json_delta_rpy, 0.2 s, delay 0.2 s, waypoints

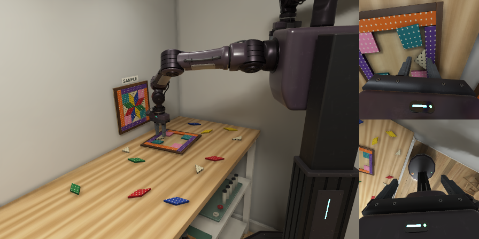R 306 27 471, 0 0 -100, 0 -100 0, 110. L 342 634 40, 0 0 -100, 56 83 0, 38. Base. Camera -807 433 528, 94 8 -33, 7 -100 -4

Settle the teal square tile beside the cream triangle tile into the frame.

{"right": {"position": {"x": 0.3, "y": 0.2, "z": -0.1}, "rotation": {"roll": 0.1, "pitch": -0.1, "yaw": 0.0}}, "left": {"position": {"x": -21.5, "y": 2.9, "z": 7.6}, "rotation": {"roll": -0.1, "pitch": 0.0, "yaw": -27.7}, "grip": 0.54}, "base": {"forward": 0.2, "left": 0.0, "turn_left": 0.0}}
